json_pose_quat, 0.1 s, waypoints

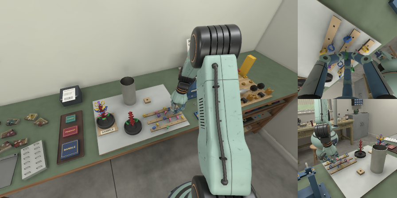R 381 -272 59, -5 19 -98, -97 24 10, 0, tips 0 -11 146, 5 2 145, -7 4 146. Base. Camera 37 164 736, 56 -40 -73, -58 -82 0
{"arm": {"position": [0.381, -0.272, 0.059], "rotation": [0.039, -0.609, 0.787, 0.092], "gripper": 0.000, "thumb": [0.000, -0.011, 0.146], "index": [0.005, 0.002, 0.145], "middle": [-0.007, 0.004, 0.146]}, "base": [0.000, 0.000, 0.000]}

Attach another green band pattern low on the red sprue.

{"arm": {"position": [0.381, -0.272, 0.069], "rotation": [0.039, -0.609, 0.786, 0.093], "thumb": [0.000, -0.006, 0.144], "index": [-0.001, -0.001, 0.142], "middle": [0.001, -0.001, 0.142]}, "base": [0.000, -0.001, 0.000]}
